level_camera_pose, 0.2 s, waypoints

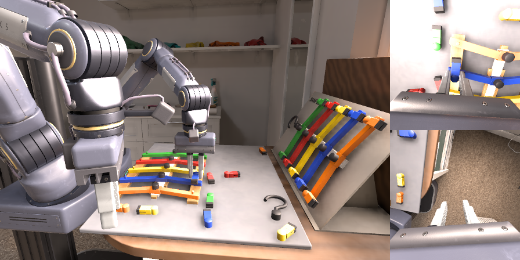R -129 205 297, 0 100 0, 23 0 -97, 34. L -3 309 619, 0 100 1, -99 0 12, 17. Base. Camera 1190, -1 27 96, 100 2 0
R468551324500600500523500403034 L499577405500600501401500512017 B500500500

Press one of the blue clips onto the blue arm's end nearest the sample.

L499578405500600501401500512000
